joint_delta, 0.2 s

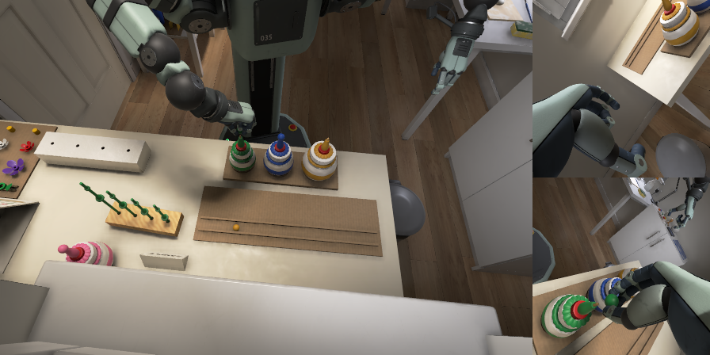R joints 155 41 19 118 10 -47 -100, 395 -170 929, 0 1 -100, -10 99 1, 8, tips 13 27 105, 20 51 106, 6 45 105, -8 36 47. L joints 145 89 71 120 83 -17 -82, 390 352 962, 0 0 -100, -86 50 0, 38, tips 13 -5 95, 13 -74 96, 5 -37 62, -8 -34 55. Torso joints 618. Base. Camera 817 -226 1478, -45 14 -88, 25 97 2

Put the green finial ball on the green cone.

R511504496513503501502492t501509498i498492497m500499501r500500500 L499499500499499501500501t500500500i500500501m500500500r500500500 B500500500
